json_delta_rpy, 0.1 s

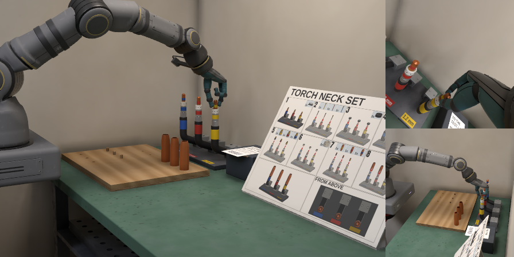R 676 4 194, 4 2 -100, 100 1 4, 6, tips 13 27 105, 13 53 105, 6 38 58. Base. Camera -169 -1265 396, 51 84 -18, 86 -52 1

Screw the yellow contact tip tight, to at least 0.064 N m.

{"arm": {"grip": 0.08, "thumb": {"thumb_x": -4.1, "thumb_y": 1.9, "thumb_z": 0.3}, "index": {"index_x": 3.8, "index_y": -1.8, "index_z": 0.3}}}
